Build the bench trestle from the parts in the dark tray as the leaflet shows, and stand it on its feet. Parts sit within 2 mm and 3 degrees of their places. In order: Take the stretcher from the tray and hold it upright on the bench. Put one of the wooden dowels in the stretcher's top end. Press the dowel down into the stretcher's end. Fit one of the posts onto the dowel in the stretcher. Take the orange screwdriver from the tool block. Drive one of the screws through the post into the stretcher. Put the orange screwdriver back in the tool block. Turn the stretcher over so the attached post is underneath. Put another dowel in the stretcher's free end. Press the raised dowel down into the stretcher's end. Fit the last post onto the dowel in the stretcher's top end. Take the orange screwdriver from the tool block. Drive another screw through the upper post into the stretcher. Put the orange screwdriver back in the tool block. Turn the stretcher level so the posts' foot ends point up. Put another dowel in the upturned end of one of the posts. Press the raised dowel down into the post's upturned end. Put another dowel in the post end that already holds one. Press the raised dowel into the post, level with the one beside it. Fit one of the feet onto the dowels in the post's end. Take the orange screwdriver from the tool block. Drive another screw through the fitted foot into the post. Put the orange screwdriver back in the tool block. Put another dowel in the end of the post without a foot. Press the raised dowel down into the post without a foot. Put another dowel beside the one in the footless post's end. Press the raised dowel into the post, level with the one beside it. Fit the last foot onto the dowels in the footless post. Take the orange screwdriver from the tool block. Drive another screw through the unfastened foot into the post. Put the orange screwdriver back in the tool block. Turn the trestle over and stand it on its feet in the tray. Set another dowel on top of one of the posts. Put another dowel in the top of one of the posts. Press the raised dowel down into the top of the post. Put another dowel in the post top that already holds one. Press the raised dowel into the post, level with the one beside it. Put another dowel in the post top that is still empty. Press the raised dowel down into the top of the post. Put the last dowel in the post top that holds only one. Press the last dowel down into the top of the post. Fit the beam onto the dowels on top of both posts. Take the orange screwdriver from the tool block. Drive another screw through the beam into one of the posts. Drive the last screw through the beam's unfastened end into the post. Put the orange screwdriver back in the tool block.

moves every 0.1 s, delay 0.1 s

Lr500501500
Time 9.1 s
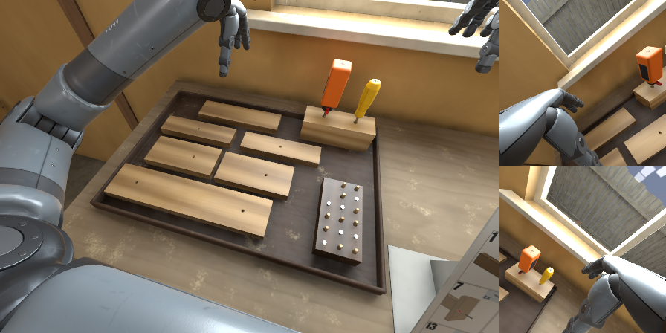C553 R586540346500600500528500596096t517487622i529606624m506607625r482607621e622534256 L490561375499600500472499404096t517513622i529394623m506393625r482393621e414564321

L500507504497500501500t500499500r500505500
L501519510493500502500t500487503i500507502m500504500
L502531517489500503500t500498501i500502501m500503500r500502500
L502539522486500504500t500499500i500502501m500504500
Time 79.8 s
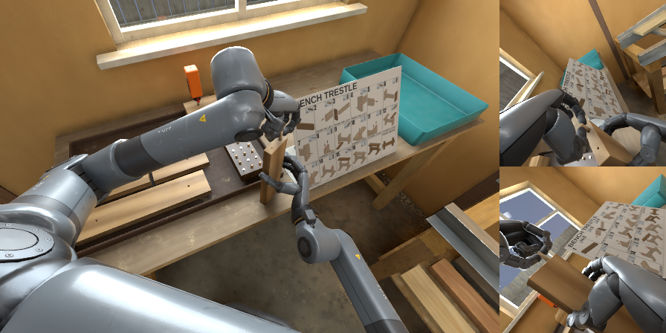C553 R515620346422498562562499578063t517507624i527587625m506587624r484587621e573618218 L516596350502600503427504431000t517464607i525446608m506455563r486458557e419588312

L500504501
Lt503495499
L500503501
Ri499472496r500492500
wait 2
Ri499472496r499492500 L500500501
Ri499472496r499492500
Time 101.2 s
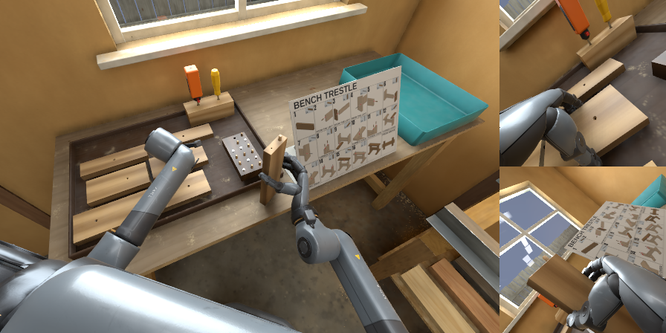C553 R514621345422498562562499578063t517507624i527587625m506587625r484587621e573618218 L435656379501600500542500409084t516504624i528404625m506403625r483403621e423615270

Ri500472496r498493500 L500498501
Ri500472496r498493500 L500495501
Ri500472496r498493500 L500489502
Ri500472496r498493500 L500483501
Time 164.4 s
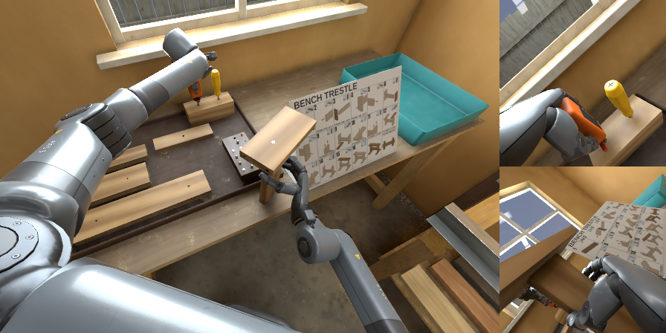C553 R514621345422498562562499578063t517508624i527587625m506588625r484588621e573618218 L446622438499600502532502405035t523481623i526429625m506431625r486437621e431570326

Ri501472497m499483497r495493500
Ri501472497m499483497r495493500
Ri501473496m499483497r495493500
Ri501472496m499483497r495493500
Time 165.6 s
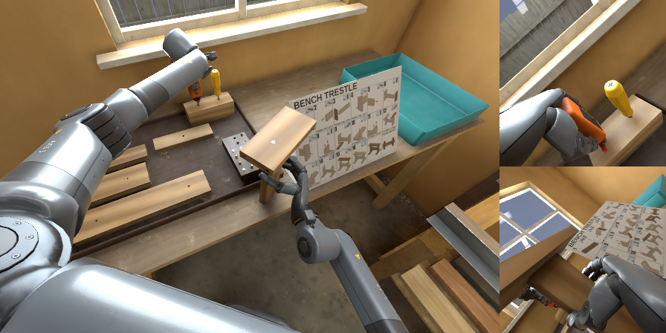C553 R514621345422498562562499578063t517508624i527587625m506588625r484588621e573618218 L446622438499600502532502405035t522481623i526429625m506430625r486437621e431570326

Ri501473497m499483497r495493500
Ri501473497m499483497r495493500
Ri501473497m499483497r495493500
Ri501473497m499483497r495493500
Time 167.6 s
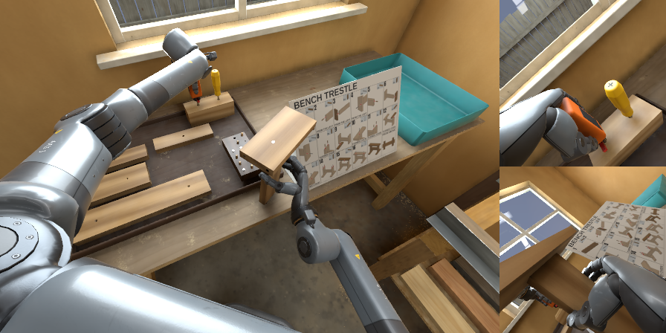C553 R514621345422498562562499578063t517508624i527587625m506588625r484588621e573618218 L446622438499600502532502405035t522481623i526429625m506430625r486437621e431570326

Ri501473497m499483497r495493500
Ri501473497m499483497r495493500
Ri501473497m499483497r495493500
Ri501473497m499483497r495493500
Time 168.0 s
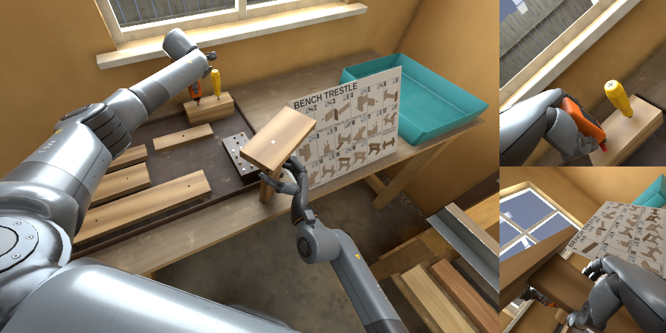C553 R514621345422498562562499578063t517508624i527587625m506588625r484588621e573618218 L446622438499600502532502405035t522481623i526429625m506430625r486437621e431570326

Ri501473497m499483497r495493500
Ri501473497m499483497r495493500
Ri501473497m499483497r495493500
Ri501473497m499483497r495493500
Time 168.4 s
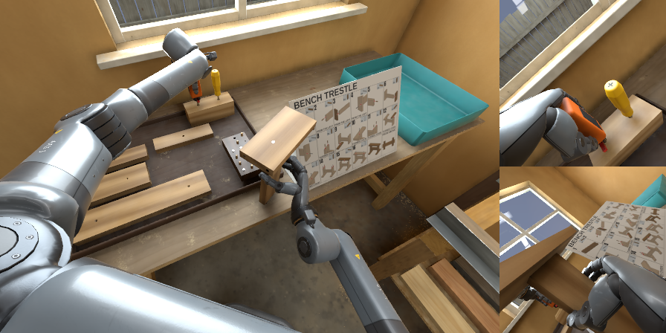C553 R514621345422498562562499578063t517508624i527587625m506588625r484588621e573618218 L446622438499600502532502405035t522481623i526429625m506430625r486437621e431570326

Ri501473497m499483497r495493500
Ri501473497m499483497r495493500
Ri501473497m499483497r495493500
Ri501473497m499483497r495493500
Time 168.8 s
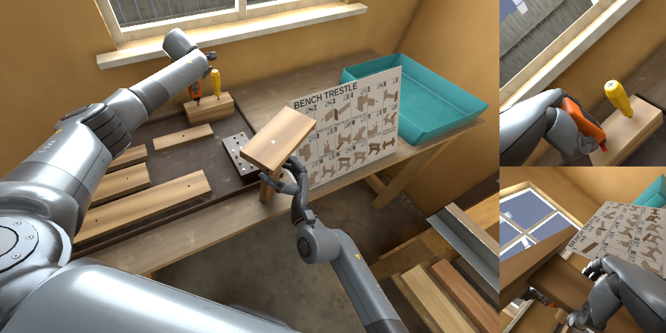C553 R514621345422498562562499578063t517508624i527587625m506588625r484588621e573618218 L446622438499600502532502405035t522481623i526429625m506430625r486437621e431570326

Ri501473497m499483497r495493500
Ri501473497m499483497r495493500
Ri501473497m499483497r495493500
Ri501473497m499483497r495493500
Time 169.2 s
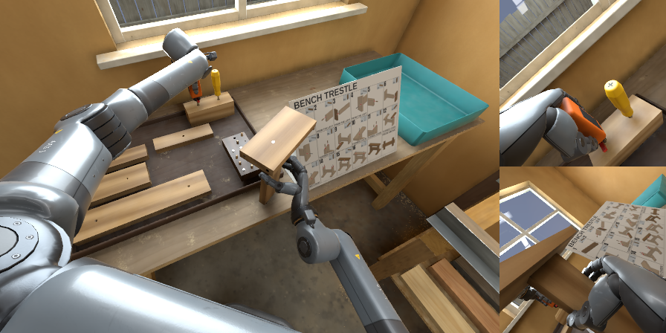C553 R514621345422498562562499578063t517508624i527587625m506588625r484588621e573618218 L446622438499600502532502405035t522481623i526429625m506430625r486437621e431570326

Ri501473497m499483497r495493500
Ri501473497m499483497r495493500
Ri501473497m499483497r495493500
Ri501473497m499483497r495493500
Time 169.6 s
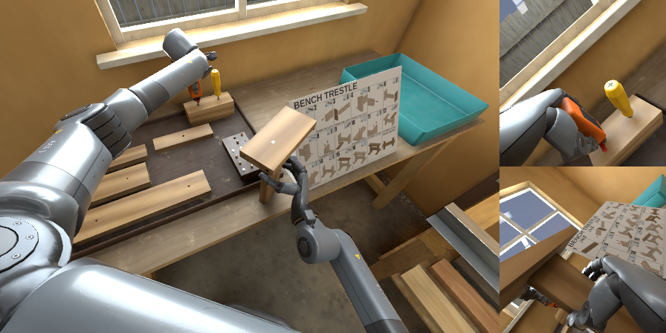C553 R514621345422498562562499578063t517508624i527587625m506588625r484588621e573618218 L446622438499600502532502405035t522481623i526429625m506430625r486437621e431570326

Ri501473497m499483497r495493500
Ri501473497m499483497r495493500
Ri501473497m499483497r495493500 Lm500516493
Ri501473497m499483497r495493500
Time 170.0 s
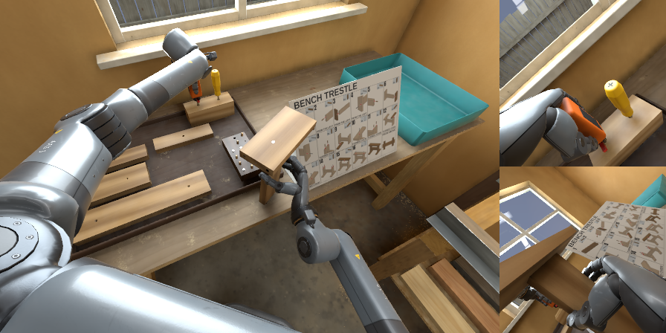C553 R514621345422498562562499578063t517508624i527587625m506588625r484588621e573618218 L446622438499600502532502405035t522481623i526429625m506430625r486437621e431570326

Ri501473497m499483497r495493500
Ri501473497m499483497r495493500
Ri501473497m499483497r495493500
Ri501473497m499483497r495493500
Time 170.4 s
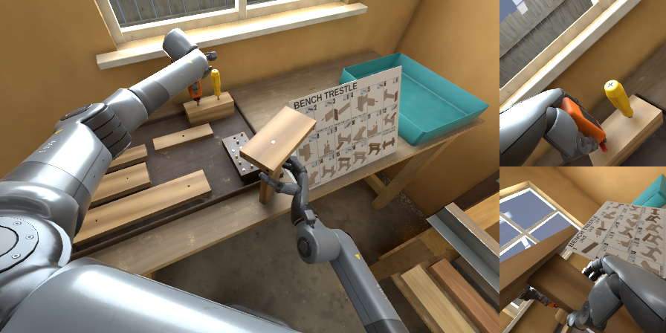C553 R514621345422498562562499578063t517508624i527587625m506588625r484588621e573618218 L446622438499600502532502405035t522481623i526429625m506431625r486437621e431570326

Ri501473497m499483497r495493500
Ri501473497m499483497r495493500
Ri501473497m499483497r495493500
Ri501473497m499483497r495493500
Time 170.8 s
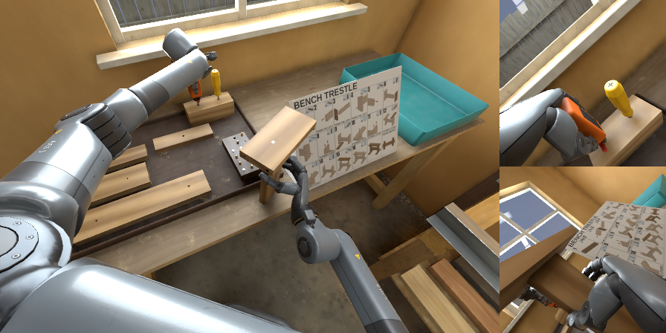C553 R514621345422498562562499578063t517508624i527587625m506588625r484588621e573618218 L446622438499600502532502405035t522481623i526429625m506431625r486437621e431570326

Ri501473497m499483497r495493500
Ri501473497m499483497r495493500
Ri501473497m499483497r495493500
Ri501473497m499483497r495493500
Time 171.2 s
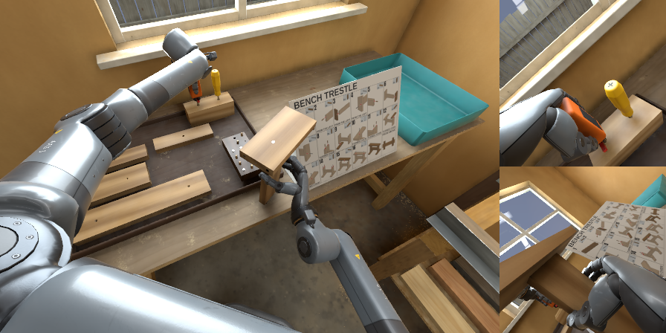C553 R514621345422498562562499578063t517508624i527587625m506588625r484588621e573618218 L446622438499600502532502405035t522481623i526429625m506431625r486437621e431570326

Ri501473497m499483497r495493500
Ri501473497m499483497r495493500
Ri501473497m499483497r495493500
Ri501473497m499483497r495493500
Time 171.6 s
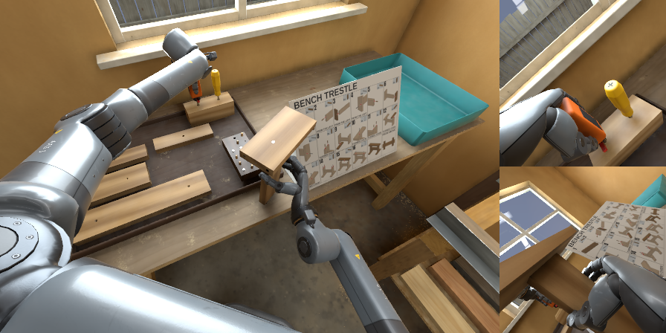C553 R514621345422498562562499578063t517508624i527587625m506588625r484588621e573618218 L446622438499600502532502405035t522481623i526429625m506431625r486437621e431570326

Ri501473497m499483497r495493500
Ri501473497m499483497r495493500
Ri501473497m499483497r495493500
Rt503548487i501473497m499483497r495493500
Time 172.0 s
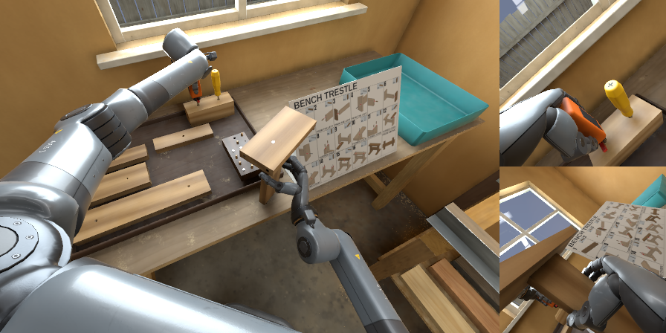C553 R514621345422498562562499578063t517508624i527587625m506588625r484588621e573618218 L446622438499600502532502405035t522481623i526429625m506431625r486437621e431570326

Ri501473497m499483497r495493500
R501504500i501473497m499483497r495493500 L501501500t502471492i498520494m500511496
R501498500499500500500i501473497m499483497r495493500 Lt500493499i500505499m500503499
R501491499500500499500t504548487i501473497m499483497r495493500 L500499500t500501500i500499500m500499500r500499500
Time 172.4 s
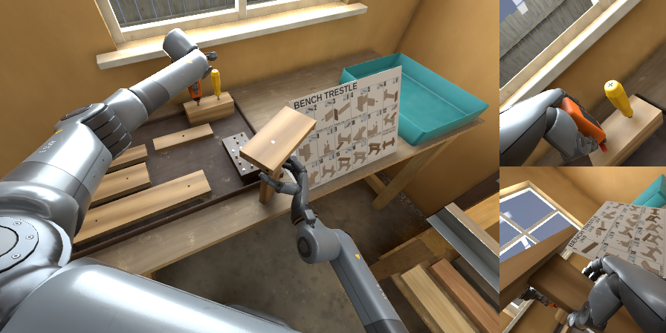C553 R514620345422499562562499578063t516508624i527587625m506588625r484588621e573618218 L446622438499600502532502405035t522482623i526429625m506430625r486437621e431570326

R501480500i501473496m499483496r495493500 L500494500t500501500i500499500m500499500r500498500
R499475500500500501500i501473496m499482496r494493500 L500485500t500501500i500498500m500498500r500497500
R497483497497499503500i501473496m499482496r494493500 L500471499t500501500i500498500m500498500r500497500e492487501
R494492495495498505500t507548487i501473497m499482497r494493500 L500462498t499505500i501494500m500494500r499491500
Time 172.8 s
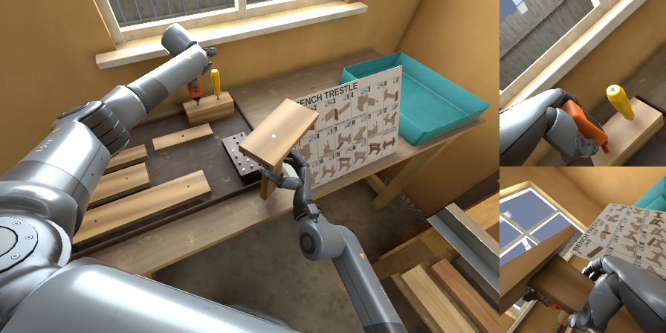C553 R514614345422499562562500578063t514508624i527587625m506588624r484589621e570618215 L446618438499600501532502405041t522484624i526426625m506428625r486434621e430569326

R491496494491498508500i501474497m498482497r494493500e474503490 L500457498t497508500i501490500m500489500r499484500
R488497494488498511500i501474497m498482497r494493500e462503486 L501457499500500500500t496511500i501487500m500486500r499485500
R486498493485497513500t508548487i501473497m498482497r494493500e459501486 L499463499t497507500r499486500
R484499491484497514500i501473497m498482497r494493500 L499472499t498503500i500496499
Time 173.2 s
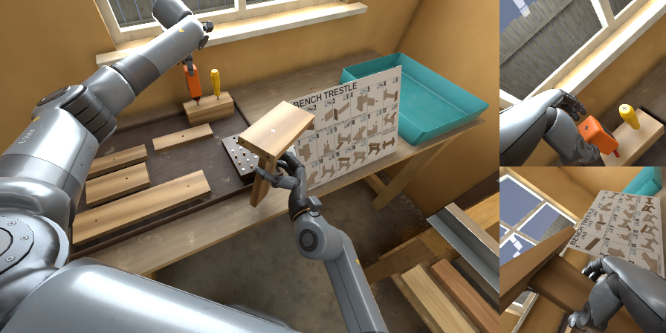C553 R510612343420498559558521579063t514508624i527587625m506588625r484589621e560619211 L446600438499600502532502405062t519493624i527414625m506415625r484418621e426562327

R485500491483497515500i501473497m498482497r494493500 L499485499
R486500492483496515500i501473497m498482497r494493500e471496495
R487499493484497515500i501473497m498482497r494493500e488498500
R487500493484497515500i501472497m498482497r495493500e499500502
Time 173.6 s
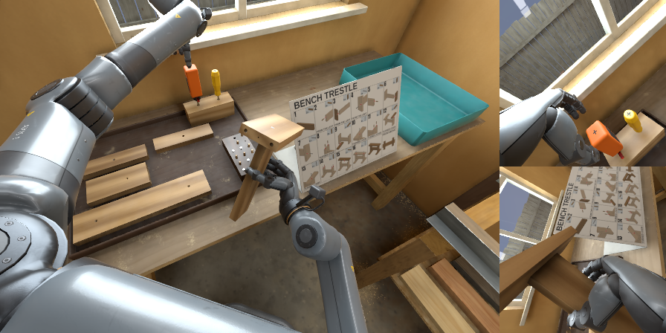C553 R504613339418494556545553572063t516508624i527588625m506588625r484588621e544618207 L446594438499600502532502405066t517495624i527412625m506412625r484412621e427559328

R488500493484497515500i501472496m498482497r495493500e505502505
R489500493484497516500i501472496m498482497r495493500e510503507
R490500493485497516500i501472496m498482497r495493500e513503508
R490500494485498515500i501472497m498482497r495493500e516503509
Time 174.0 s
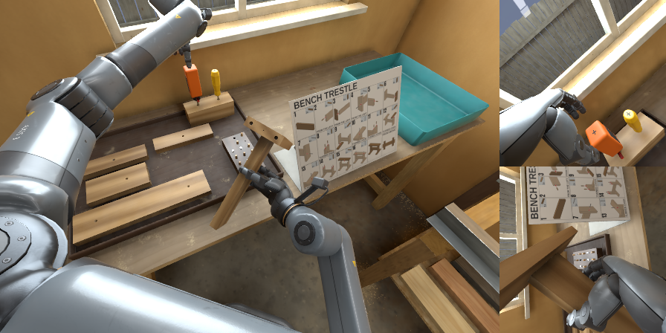C553 R499613336418488555527578557063t517508624i527588625m506588625r484588621e545618209 L446595438499600502532502405066t517495624i527412625m506412625r484412621e427559328

R492500495485498515500i501472497m498482497r495493500e518503511
R493500495485498516500i501472497m498482497r495493500e520503512
R495500496485498516500i501472496m498482497r495493500e521502512
R496500496485499516500i501471496m498482497r495493500e522501513
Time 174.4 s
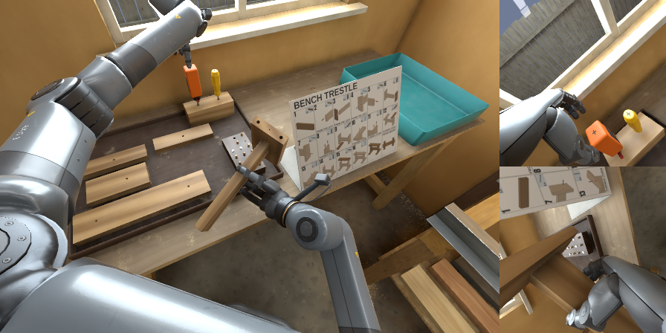C553 R495613334420481557504593536063t518508624i527588625m506588625r484588621e552619213 L446595438499600502532502405066t517495624i527412625m506412625r484412621e427559328

R497500497485499516500i501471496m498482496r495494500e523500512
R498500497485499516500t503547487i501471497m498482497r495494500e523500512
R500499498485499516500i501471497m498482497r495494500e521499512
R502500499485500516500i501471497m498482497r495494500e515499509
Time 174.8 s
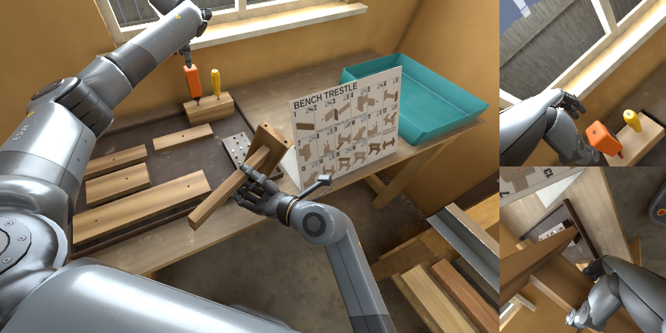C553 R494613333424476560483597516063t519509624i527588625m506588625r484588621e562620218 L446595438499600502532502405066t517495624i527412625m506412625r484412621e427559328

R503500499485500516500i501471496m499482496r495494500e514498507
R502500499487500514500i501471496m499482496r495494500
R501499500493500508500t502547487i501471496m499482497r495494500
Ri501471497m499482497r495494500
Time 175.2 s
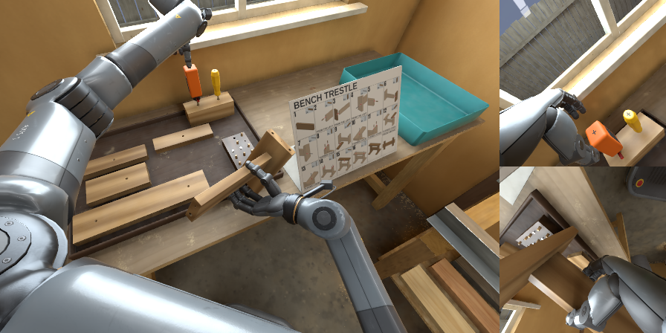C553 R495614333430473566459591493063t519509624i527588625m506588624r484588621e567619221 L446594438499600502532502405066t517495624i527412625m506412625r484412621e426559328

Ri501471497m499482497r495494500
Ri501471497m499482497r495494500
Ri501471496m499482497r495494500
Rt502547487i501471496m499482497r495494500
R500498499i501471496m499482497r495494500 L500498499
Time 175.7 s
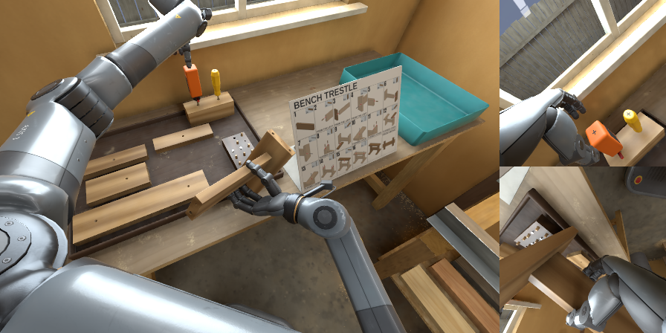C553 R495614333430473567458590492063t518509624i527588625m506588625r484588621e567619221 L446595438499600502532502405066t517495624i527412625m506412625r484412621e426559328

Ri501471497m499482497r495494500
R500498499t502547487i501471497m499482497r495494500
Ri501471497m499482497r495493500
Ri501471496m499482497r495493500
Rt502547487i501471496m499482496r495493500
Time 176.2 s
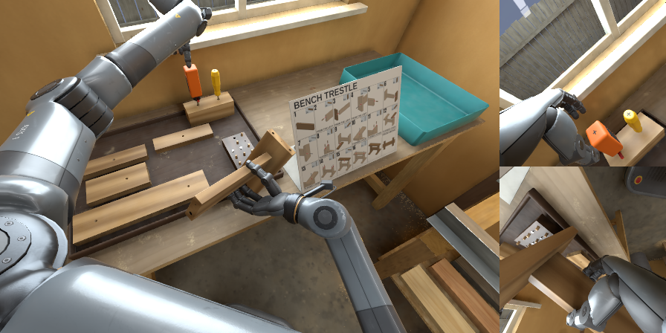C553 R495614333430473567458590493063t518509624i527588625m506588625r484588621e567619221 L446594438499600502532502405066t517495624i527412625m506412625r484412621e426559328

R502499500495501505500i501471496m499482496r495493500
R505499500489501511500i501471497m499482497r495493500
R506499501485501515500t502547487i501471497m499482497r495493500e498500500
R507499501484501516500i501471497m499482497r495493500e506499503
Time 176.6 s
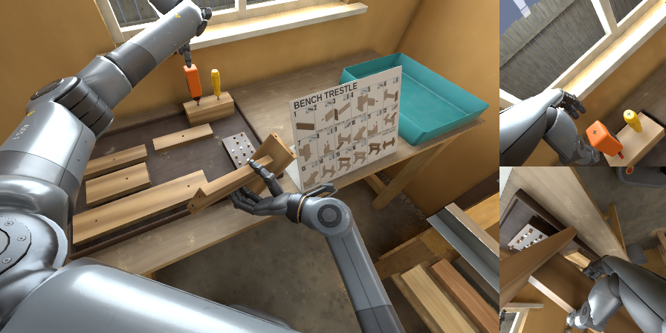C553 R497614333434474570448584483063t517509624i527588625m506588624r484588621e566619221 L446594438499600502532502405066t517495624i527412625m506412625r484412621e426559328

R509499502484502516500i501471496m499482497r495493500e508499503
R510499503485502516500i501471496m499482497r495493500
R511501503484502516500i501471496m499482497r495493500 L500499499
R512502503484503515500i501472497m499482497r495493500e499500500
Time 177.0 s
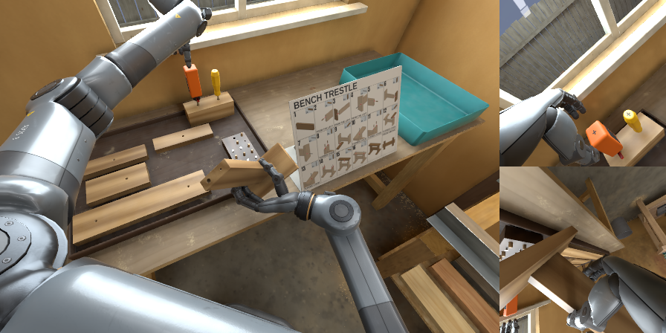C553 R501614335442477578429562466063t517509624i527588625m506588624r484588621e567619222 L446594438499600502532502405066t517495624i527412625m506412625r484412621e426559328

R513505504484503515500i501472497m499482497r495493500e507499501
R513507504484503515500i501472497m499482497r495493500e505499501
R514510505484503515500i501472497m499482497r495493500
R515510505484503515500i501472497m499482497r495493500
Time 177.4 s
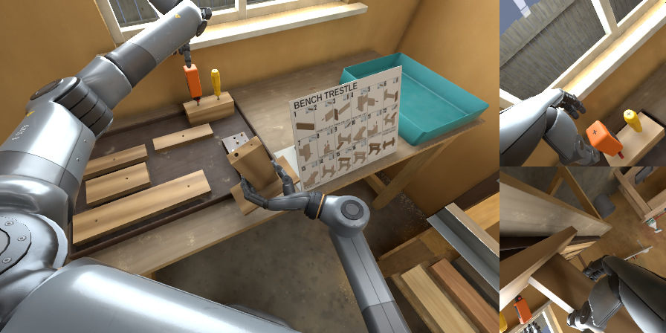C553 R507617337450485585416535457063t517508624i527588625m506588624r484588621e568619222 L446594438499600502532502405066t517495624i527412625m506412625r484412621e426559328

R514511505484503514500i501472497m499482497r495493500
R512510504486502512500i501472497m499482497r495493500
R510510503489502509500i501472497m499482497r495493500
R508511502492502506500i501472497m499482497r495493500
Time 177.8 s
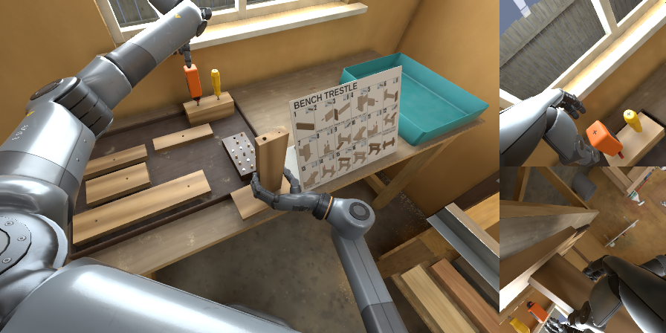C553 R513623339455496589411507456063t517508624i527588625m506588624r484588621e567619222 L446594438499600502532502405066t517495624i527412625m506412625r484412621e426559328

R504515501495501503500i501472497m499482497r495493500e506499501
R501521500i501472497m499482497r495493500e506499502
R500519499i501472497m499482497r495493500e501500501
R500511499i501472497m499482497r495493500
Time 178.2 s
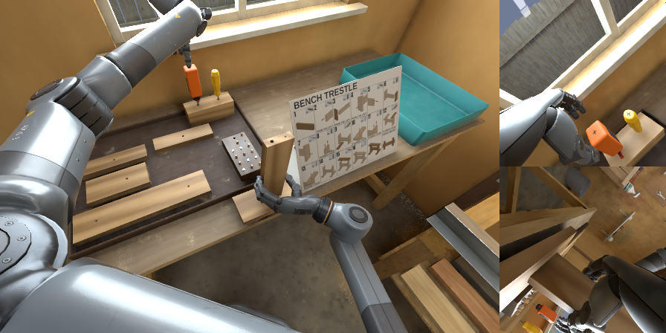C553 R515631340456500590410501456063t516508624i527588625m506588624r484588621e568619223 L446594438499600502532502405066t517495624i527412625m506412625r484412621e426559328

R500505499i501472497m499482497r495493500
R500504499i501472497m499482497r495493500
R500503499i501472497m499482497r495493500
R500503500i501472497m499482497r495493500
